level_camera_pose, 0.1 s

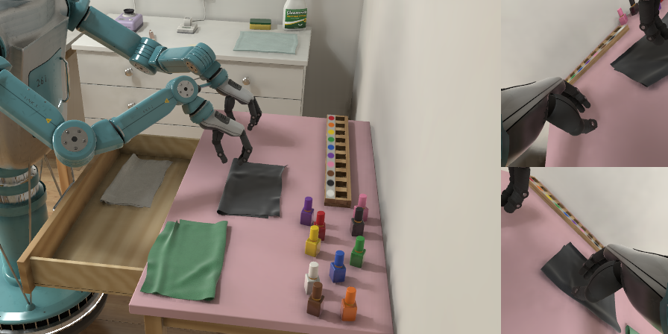R -25 745 1314, 11 99 -2, 99 -11 -12, 27, tips 15 26 124, 21 68 125, 5 68 125. L -1 745 1507, 11 99 -1, -99 11 12, 26, tips 15 -26 125, 21 -67 126, 4 -68 125. Base. Camera 1560, 1 51 86, 100 -3 0
R494686578511599498599489488027t500500500i500500500m500500500 L500686627511599499401511512026t500500500i500500500m500500500 B500500500

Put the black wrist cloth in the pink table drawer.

Lt500501499i500499499m500499500 B500446500
